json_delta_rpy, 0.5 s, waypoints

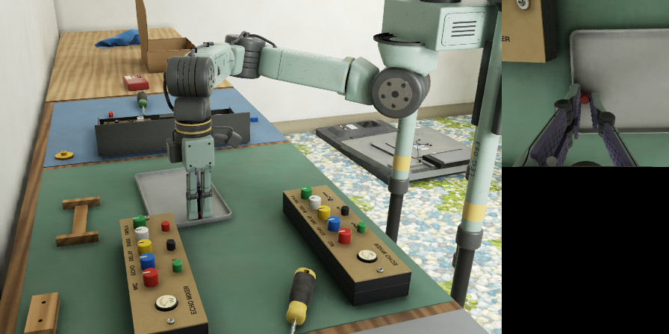R 693 89 30, 0 0 -100, 2 -100 0, 12. Base. Camera 854 943 487, -27 -88 -40, -95 30 -1

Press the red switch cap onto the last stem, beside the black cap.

{"arm": {"position": {"x": 0.3, "y": -0.1, "z": 0.6}, "grip": 0.00}, "base": {"forward": 0.4, "left": 0.2, "turn_left": 0.0}}
